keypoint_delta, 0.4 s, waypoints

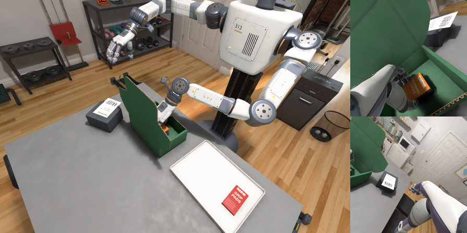R -235 443 788, -15 97 -21, -57 -26 -78, 96, tips 15 -12 123, 21 106 124, 4 106 125, -13 107 122, -28 104 102. L -36 603 498, -1 100 -2, 79 2 61, 52, tips 15 -10 125, 21 -77 126, 4 -77 126, -13 -76 122, -28 -72 109. Base. Camera 655, 6 73 68, 100 -8 0

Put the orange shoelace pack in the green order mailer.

R500500500500500500500500500t500500500i500500500m500500500r500500500l500500500 L510441494520501510479500489t500510500i500486500m501486500r500486500l500481499
